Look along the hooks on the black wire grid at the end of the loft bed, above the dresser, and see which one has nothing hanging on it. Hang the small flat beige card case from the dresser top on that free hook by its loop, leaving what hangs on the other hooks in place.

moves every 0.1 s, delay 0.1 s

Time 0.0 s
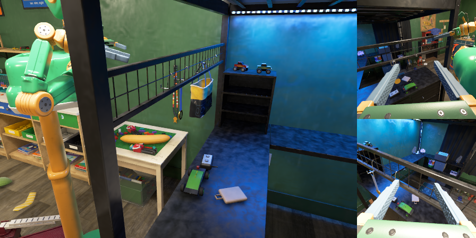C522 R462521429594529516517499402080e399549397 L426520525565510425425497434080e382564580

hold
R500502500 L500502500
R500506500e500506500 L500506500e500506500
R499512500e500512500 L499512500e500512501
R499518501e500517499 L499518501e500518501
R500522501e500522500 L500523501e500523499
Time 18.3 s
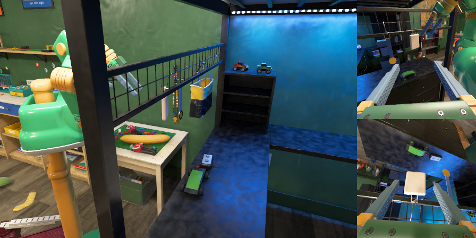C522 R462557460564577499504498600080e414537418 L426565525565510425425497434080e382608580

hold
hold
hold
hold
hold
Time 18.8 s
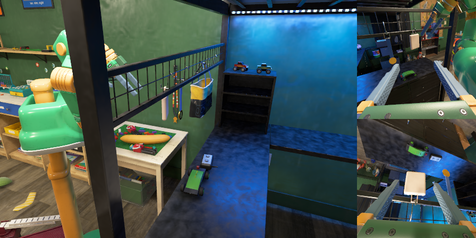C522 R462557460564577499504498600080e414537418 L426565525565510425425497434080e382608580

hold
R499500499
hold
hold
hold
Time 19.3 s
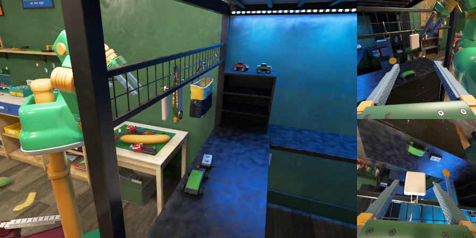C522 R462557460564577499504498600080e414537418 L426565525565510425425497434080e382608580

done
